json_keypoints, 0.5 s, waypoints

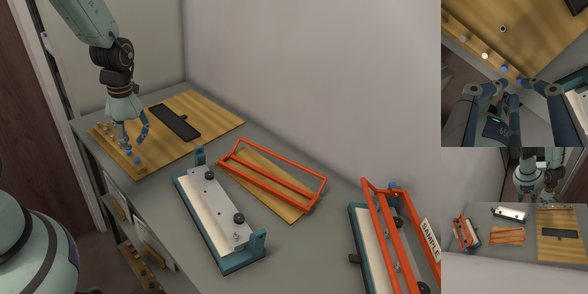R 329 155 100, 0 -1 -100, 26 -97 1, 26, tips 0 -21 146, 18 11 147, -18 10 147. Base. Camera 97 -504 614, 50 59 -63, 77 -63 3
{"arm": {"points": [328.6, 156.4, 220.0, 322.6, 177.3, 99.8, 334.5, 132.6, 100.3], "thumb": [0.0, -21.1, 146.4], "index": [18.5, 10.5, 146.7], "middle": [-18.4, 10.3, 146.8]}, "base": [0.0, 0.0, 0.000]}

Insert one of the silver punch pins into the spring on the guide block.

{"arm": {"points": [321.0, 232.8, 190.0, 315.4, 255.6, 70.1, 326.6, 210.7, 69.9], "thumb": [0.0, -20.8, 147.2], "index": [18.6, 10.5, 146.7], "middle": [-18.5, 10.8, 147.1]}, "base": [0.0, 0.2, 0.000]}
